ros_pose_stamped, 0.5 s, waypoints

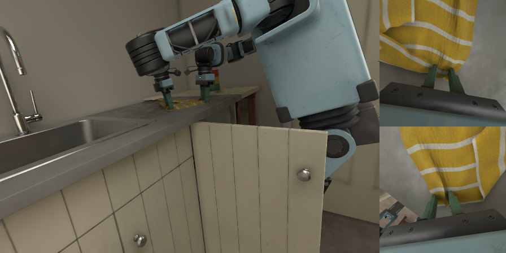R 393 2 924, 5 8 -100, 84 -54 0, 28. L 492 153 925, -6 -10 -99, -84 54 0, 28. Base. Camera -94 836 1064, 56 -78 -26, -83 -55 -12
right_pose: {position: {x: 0.3926, y: 0.0020, z: 0.9243}, orientation: {x: -0.877, y: -0.477, z: -0.043, w: 0.024}}
right_gripper: {position: 0.0279}
left_pose: {position: {x: 0.4921, y: 0.1528, z: 0.9252}, orientation: {x: 0.481, y: -0.875, z: 0.026, w: 0.051}}
left_gripper: {position: 0.0278}
base: {forward: 0.0000, left: 0.0000, turn_left: 0.000}

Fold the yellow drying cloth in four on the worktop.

right_pose: {position: {x: 0.3931, y: 0.0017, z: 0.9203}, orientation: {x: -0.877, y: -0.477, z: -0.043, w: 0.024}}
right_gripper: {position: 0.0219}
left_pose: {position: {x: 0.4922, y: 0.1527, z: 0.9207}, orientation: {x: 0.481, y: -0.875, z: 0.023, w: 0.053}}
left_gripper: {position: 0.0218}
base: {forward: -0.0001, left: 0.0000, turn_left: 0.000}
